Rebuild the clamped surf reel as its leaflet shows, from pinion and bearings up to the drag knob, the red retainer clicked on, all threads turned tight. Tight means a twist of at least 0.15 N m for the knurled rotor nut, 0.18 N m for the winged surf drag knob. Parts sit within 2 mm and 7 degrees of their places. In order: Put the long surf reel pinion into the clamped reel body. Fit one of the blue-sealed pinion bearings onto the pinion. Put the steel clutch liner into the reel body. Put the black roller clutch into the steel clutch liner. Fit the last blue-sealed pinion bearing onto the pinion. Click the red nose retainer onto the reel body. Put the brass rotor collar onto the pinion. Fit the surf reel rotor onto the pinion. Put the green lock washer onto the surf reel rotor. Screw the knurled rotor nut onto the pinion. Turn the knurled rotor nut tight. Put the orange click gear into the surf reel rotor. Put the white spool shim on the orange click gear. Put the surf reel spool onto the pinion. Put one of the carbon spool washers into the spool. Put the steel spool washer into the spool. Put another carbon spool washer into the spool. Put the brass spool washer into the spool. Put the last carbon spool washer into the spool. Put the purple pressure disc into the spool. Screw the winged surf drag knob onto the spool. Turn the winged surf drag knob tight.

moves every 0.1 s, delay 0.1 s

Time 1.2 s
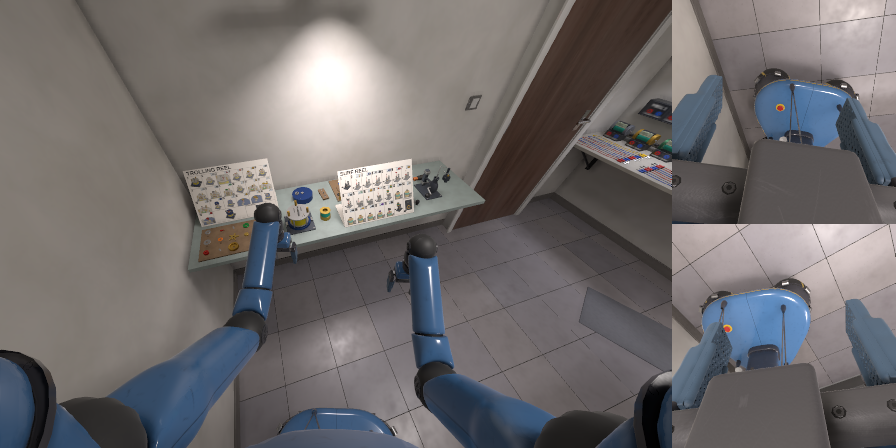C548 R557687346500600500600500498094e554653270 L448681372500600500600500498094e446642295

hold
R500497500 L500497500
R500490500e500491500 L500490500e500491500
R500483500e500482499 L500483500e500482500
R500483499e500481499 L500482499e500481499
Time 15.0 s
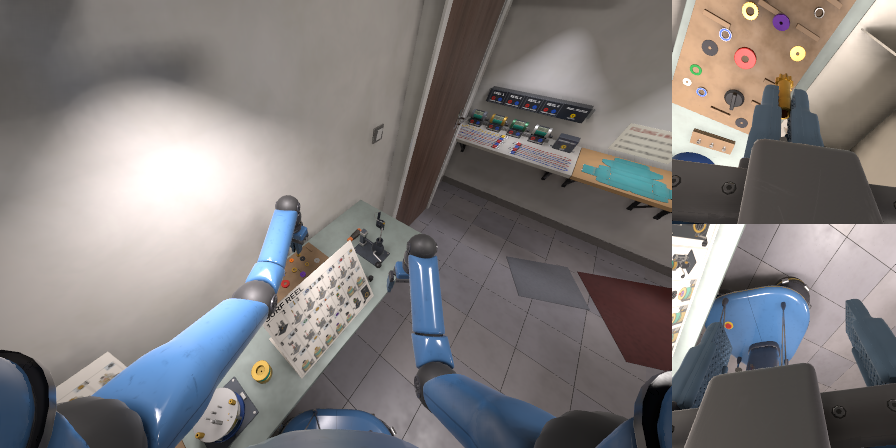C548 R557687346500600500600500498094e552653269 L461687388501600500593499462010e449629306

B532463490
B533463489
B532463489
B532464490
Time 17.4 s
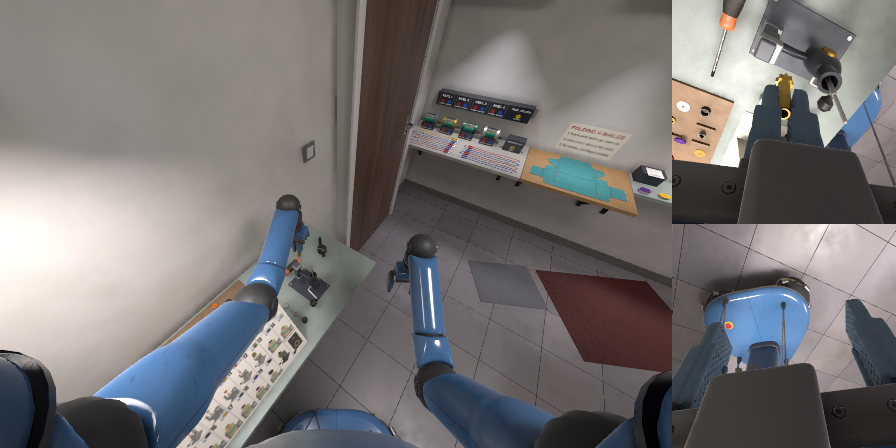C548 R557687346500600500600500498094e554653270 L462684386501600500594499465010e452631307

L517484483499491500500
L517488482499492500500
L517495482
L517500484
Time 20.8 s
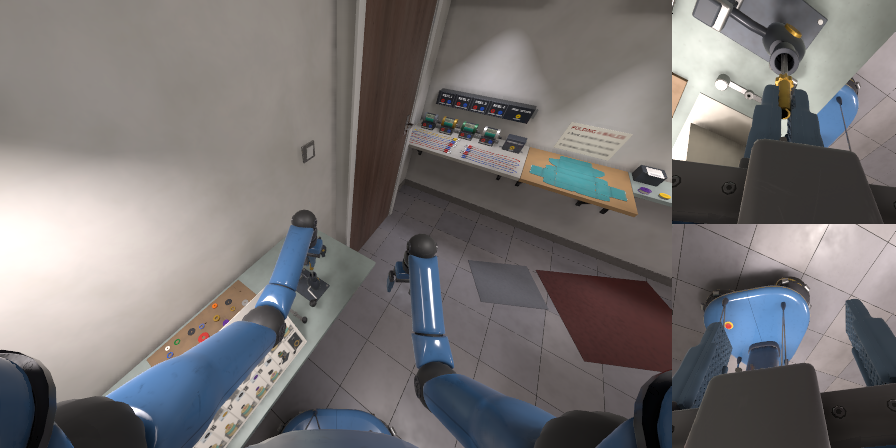C548 R557687346500600500600500498094e554653270 L475691374501600500597499477010e457639297

L500505500
L500505500
L500505500
L500504500
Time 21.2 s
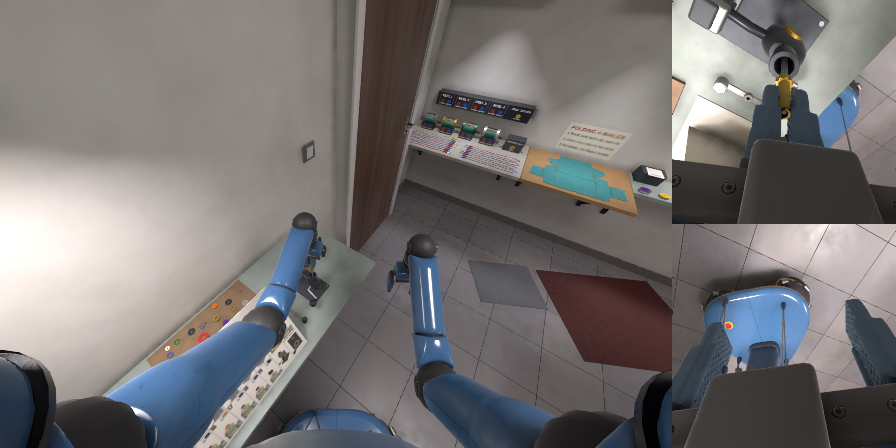C548 R557687346500600500600500498094e554653270 L475693375501600500597499477010e457639297

L500504500
hold
hold
hold
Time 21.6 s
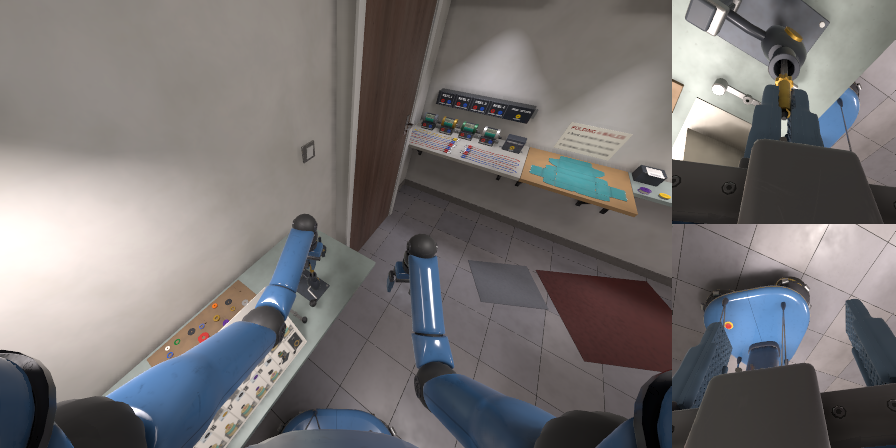C548 R557687346500600500600500498094e554653270 L475695375501600500597499477010e457639297

L500504500
L500509499
L500516499
L500522500
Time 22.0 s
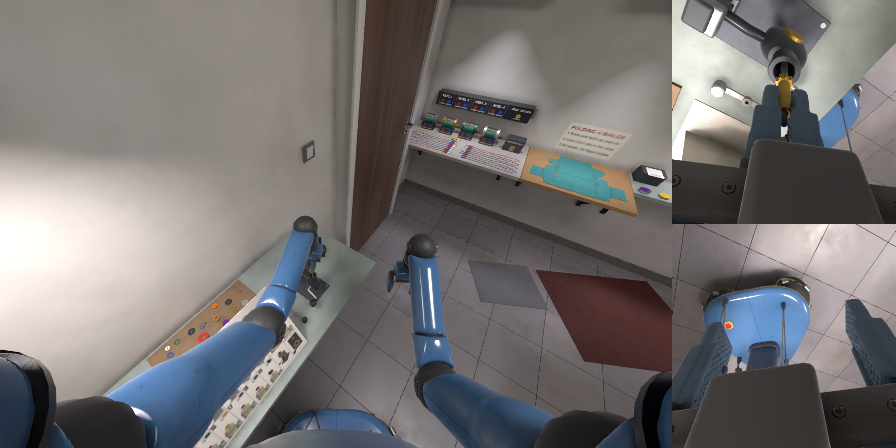C548 R557687346500600500600500498094e554653270 L475698375501600500597499477010e457639297

L500524500
L500521500
L500515500
L500508500
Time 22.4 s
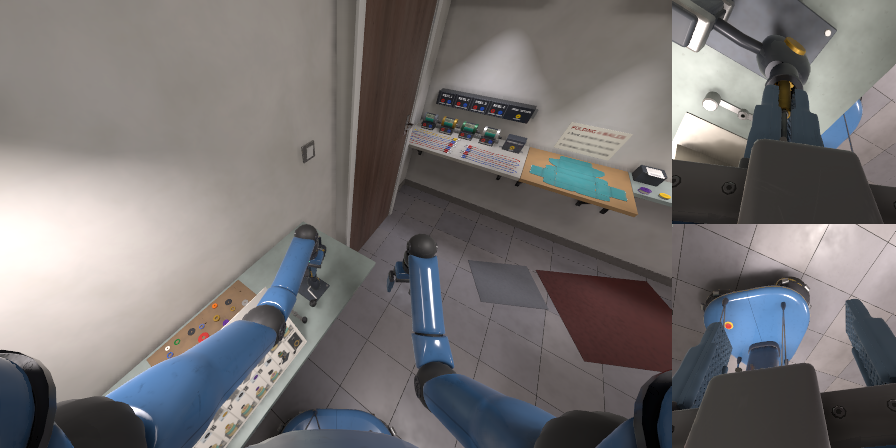C548 R557687346500600500600500498094e554653270 L475708374501600500597499477010e457639297

L500503500
hold
hold
L500500500500499500514
hold
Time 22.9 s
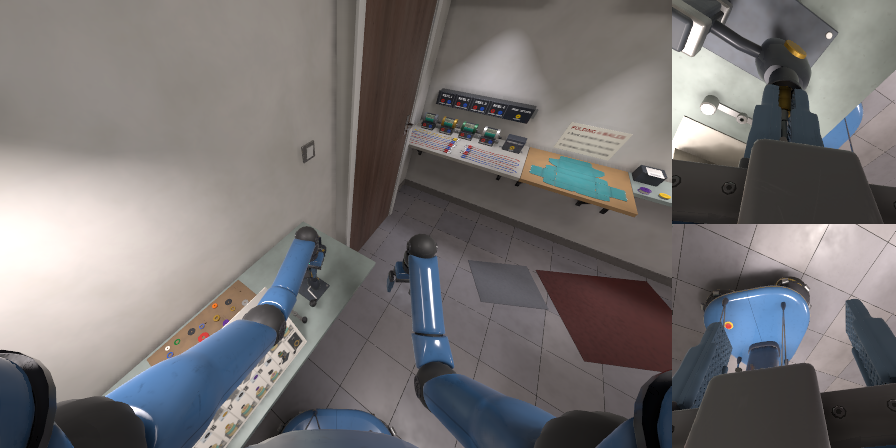C548 R557687346500600500600500498094e554653270 L475709375501600500597499477010e457638297

hold
hold
hold
hold
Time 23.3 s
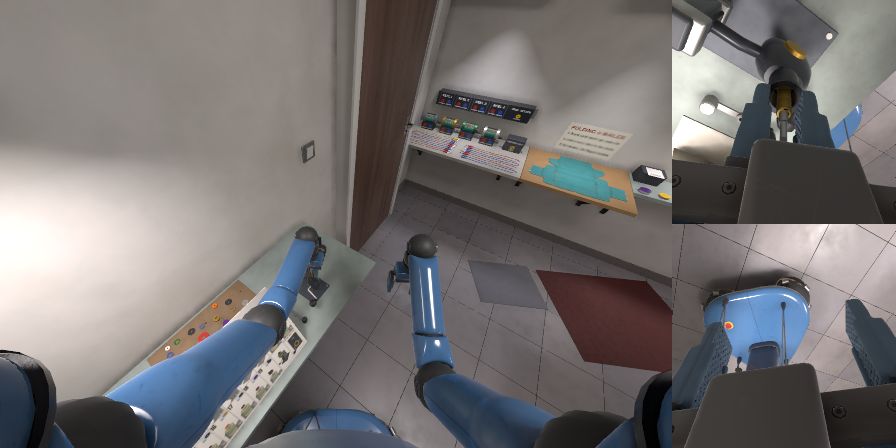C548 R557687346500600500600500498094e554653270 L475710375501600500598499478024e457638298

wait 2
L500494499
L499486499
L500474500
L500464500
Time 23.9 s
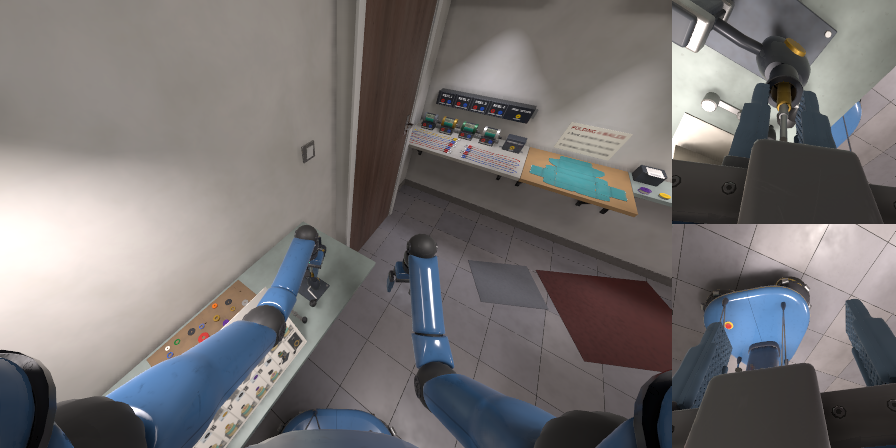C548 R557687346500600500600500498094e554653270 L475707374501600500598499478024e457639297

L500459500
L498461499
L491471498500501500500
L482483495
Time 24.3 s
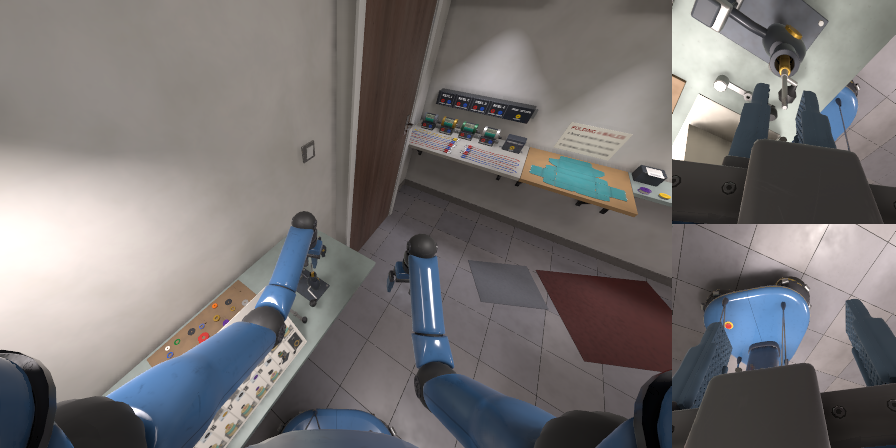C548 R557687346500600500600500498094e554653270 L474690374501600500598499478024e457639297

L467494491500502500500
L453502488500503500500
L445512486499505500500
L442519485499506501500
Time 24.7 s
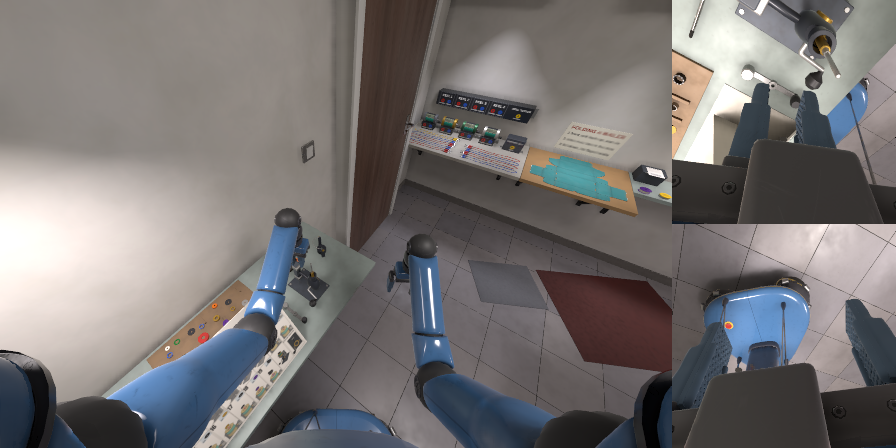C548 R557687346500600500600500498094e554653270 L460686371501600501597499475024e450643292

L442523484500507501500
L442525484500507500500
L443526484500507500500
L444526483500507501500
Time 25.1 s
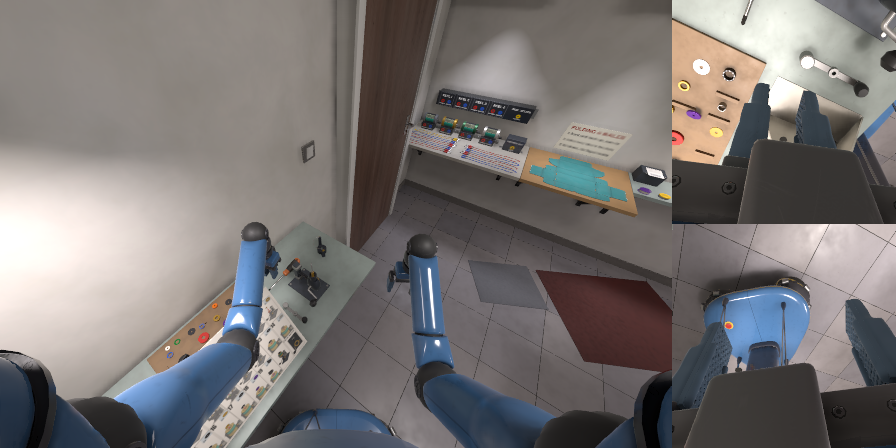C548 R557687346500600500600500498094e554653270 L434696364501600500594499465024e441647285

L444525480500507501500
L444524478500507501500
L445524476500507501500
L446524474501507501500
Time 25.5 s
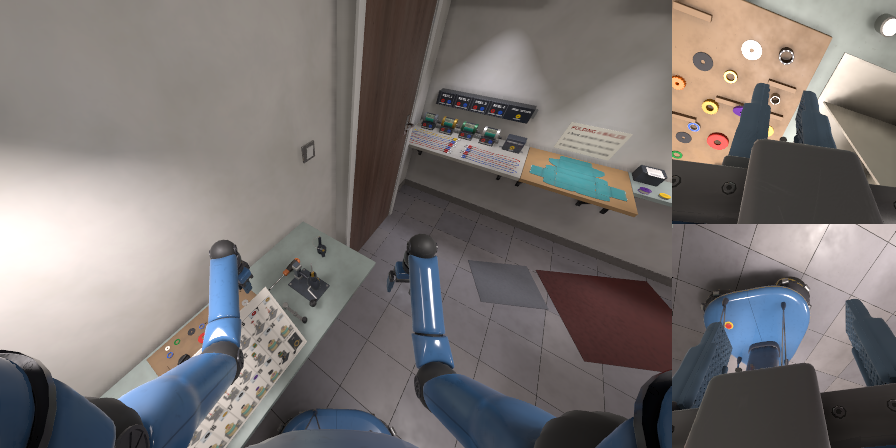C548 R557687346500600500600500498094e554653270 L409707356501600500589499455024e433649280

L446523472501507501500
L446522472500506501500
L448523472500506500500
L451523474500506500500
